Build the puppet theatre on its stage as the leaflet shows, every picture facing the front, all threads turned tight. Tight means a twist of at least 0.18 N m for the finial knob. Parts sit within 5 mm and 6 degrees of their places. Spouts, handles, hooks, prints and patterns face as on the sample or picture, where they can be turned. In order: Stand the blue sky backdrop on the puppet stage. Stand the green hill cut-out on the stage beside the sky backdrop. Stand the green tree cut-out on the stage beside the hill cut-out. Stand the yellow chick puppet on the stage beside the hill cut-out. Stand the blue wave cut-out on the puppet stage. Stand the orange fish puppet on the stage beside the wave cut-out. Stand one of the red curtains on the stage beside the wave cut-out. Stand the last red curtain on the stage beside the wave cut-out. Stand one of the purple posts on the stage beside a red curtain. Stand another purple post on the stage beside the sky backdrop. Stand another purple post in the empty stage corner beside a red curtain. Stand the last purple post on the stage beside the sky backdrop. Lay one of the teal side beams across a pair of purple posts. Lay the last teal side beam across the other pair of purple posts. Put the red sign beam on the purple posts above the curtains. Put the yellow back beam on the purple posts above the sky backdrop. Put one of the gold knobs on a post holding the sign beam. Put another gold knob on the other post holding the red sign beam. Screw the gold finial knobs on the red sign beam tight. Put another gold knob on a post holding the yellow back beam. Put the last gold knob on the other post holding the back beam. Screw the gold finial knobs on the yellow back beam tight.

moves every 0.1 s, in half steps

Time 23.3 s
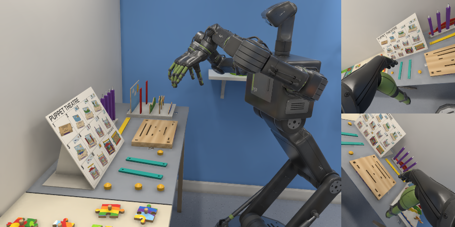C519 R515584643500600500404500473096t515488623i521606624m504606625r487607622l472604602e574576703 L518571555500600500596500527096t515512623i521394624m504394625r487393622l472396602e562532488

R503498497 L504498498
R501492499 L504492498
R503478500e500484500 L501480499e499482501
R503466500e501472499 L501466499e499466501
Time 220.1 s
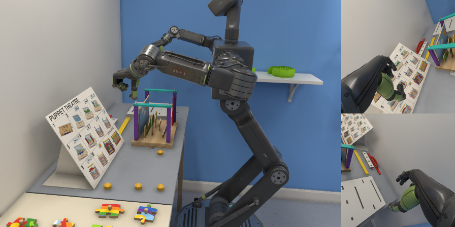C519 R472577727481597488415478453061t515508625i524586626m506583626r490541566l479539560e573553750 L459577525482597518567526430026t516482607i516424608m506457574r490460566l479461559e554552482

R439544412502518494500i500489500m500488500
R436544412501518496500t500509500i500489500m500488500
R438542413501518496500t500509500i500488500m500495500
R439542415502518494500t500508500i500494500m500496500e414500483
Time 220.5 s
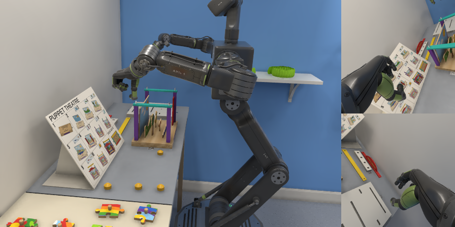C519 R458588708484598492408482464034t515521625i524572626m506569626r490541566l479539560e557554749 L459578525482597518567526430026t516482607i516424608m506457574r490460566l479461559e554552482

R438542413502516494500t500504500i500495500e406498476
R437540415501516496500t500502499i500497499m500497499e403498468
R439544415501518493500t500501500i500498500m501499500e400506459
R441542416502518494500
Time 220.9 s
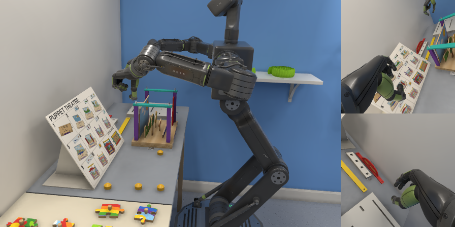C519 R444598688489599495404488475026t515526624i524567625m506567625r490541566l479539560e535554742 L459578524482597518567526430026t516482607i516424608m506457574r490460566l479461559e554552482

R439542415502518494500m500501500
R438542416501518496500
R438544416501518496500
R438544416502518494500e415518409
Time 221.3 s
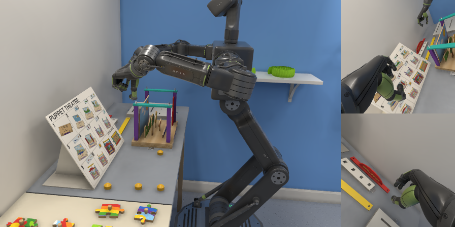C519 R430608669493600498401493488026t515526625i524567626m506567625r490541566l479539560e514558726 L459578524482597518567526430026t516482607i516424608m506457574r490460566l479461559e554552482

R439542415502518494500e422514401 Le500498500
R438542416501518496500e428518391
R440546417501518496500e439522385
R440540420501516496500
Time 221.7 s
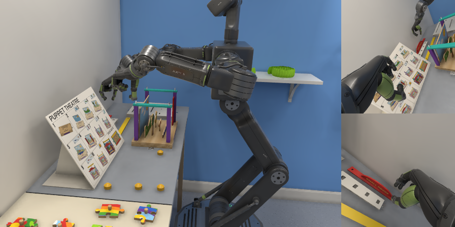C519 R416618649497600500400497502026t515526625i524567626m506568625r490541566l479539560e498562702 L459578524482597519567526431026t516482607i516424608m506457574r490460566l479461559e554552482

R458552442501512496500
R475560468500508497500
R490552491
R499536501
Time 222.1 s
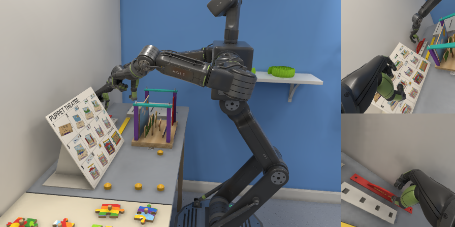C519 R409630640501600500400501508026t515526625i524567626m506568625r490541566l479539560e494568686 L459578524482597519567526431026t516482607i516424608m506457574r490460566l479461559e554552482

R502518504
R503504503
hold
hold
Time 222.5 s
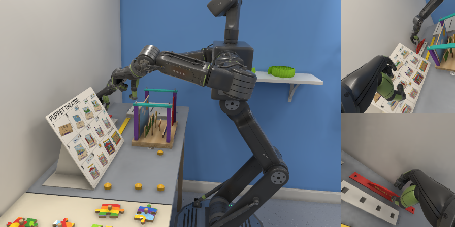C519 R409633640500600500400500508026t515526625i524567626m506568625r490541566l479539560e494570685 L459578524482597519567526430026t516482607i516424608m506457574r490460566l479461559e554552482

R503498503
hold
R502504504
R502514504
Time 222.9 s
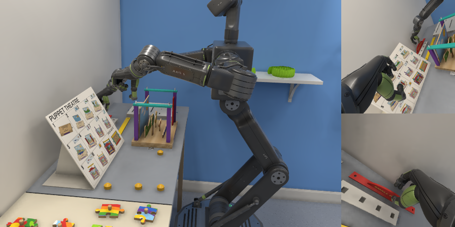C519 R409634641500600500400500508026t515526625i524567626m506568625r490541566l479539560e494570685 L459578524482597519567526430026t516482607i516424608m506457574r490460566l479461559e554552482

R502524504
R500528506501502501500
R502528504
R503522503
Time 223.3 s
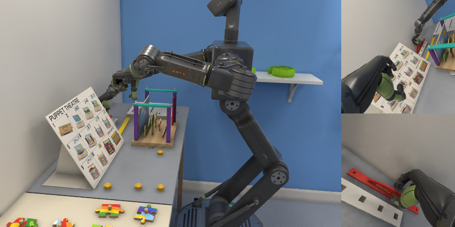C519 R409640641500600501400500509026t515526625i524567626m506568625r490541566l479539560e494574684 L459578524482597519567526430026t516482607i516424608m506457574r490460566l479461559e554552482

R503514503
R503506500
R503500500
hold
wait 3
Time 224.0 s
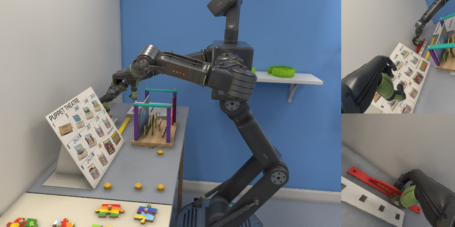C519 R409642641500600501400500509026t515526625i524567626m506568625r490541566l479539560e495575683 L459578524482597519567526430026t516482607i516424608m506457574r490460566l479461559e554552482

R502496504
hold
R503496503
hold
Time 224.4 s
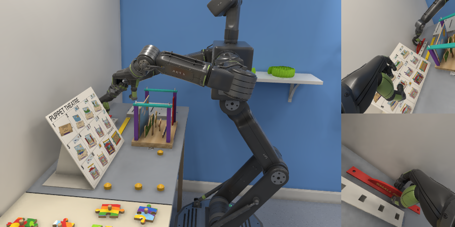C519 R409642641500600501400500509026t515526625i524567626m506568625r490541566l479539560e495575683 L459578524482597519567526430026t516482607i516424608m506457574r490460566l479461559e554552482

hold
Rt500506500i500494500m500496500
Rm500495500
Rt500506499i500493499m500495500
Rt500505499i500493499m500495500
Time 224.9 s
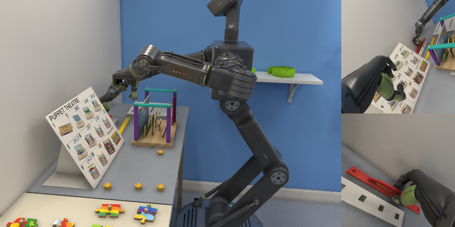C519 R409642641500600501400500509015t515532625i524561626m506563625r490541566l479539560e495575683 L459578524482597519567526430026t516482607i516424608m506457574r490460566l479461559e554552482

Rt500504500i500494500m500495500
Rm500495500
Rt500503500i500495500m500495500
Rt500504500i500494500m500495500
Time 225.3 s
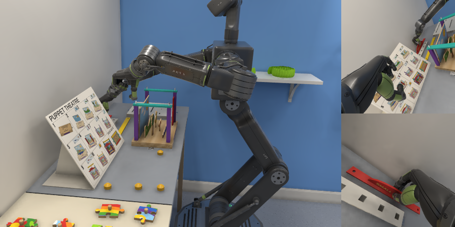C519 R409642641500600501400500509005t515536624i524555626m506557625r490541566l479539560e495575683 L459578524482597519567526430026t516482607i516424608m506457574r490460566l479461559e554552482

Rt500505500m500495500
Rt500499500i500499499m500495500
Rt500505498i499496498m500499499
Rt501509497i498495498m500499498r500500497l500500498
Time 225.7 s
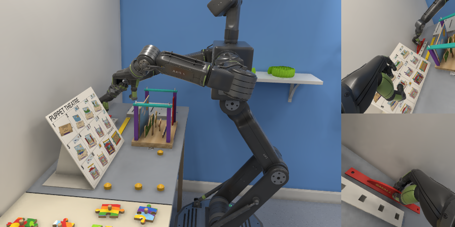C519 R409641641500600501400500509002t515535625i524552626m506553626r490541566l479539560e495575683 L459578524482597519567526430026t516482607i516424608m506457574r490460566l479461559e554552482

Rt501510497i499496499l501500497
Ri499495499m500497499r500500497
Rr500500497l501501497
hold
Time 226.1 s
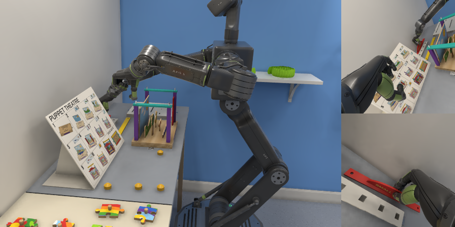C519 R409641641500600501400500509001t515537624i524552626m506554625r490541562l479539556e495575683 L459578524482597519567526430026t516482607i516424608m506457574r490460566l479461559e554552482

Rr500500497l500500498
Rr500500497l500500498
R503488503
R503476503e496480504
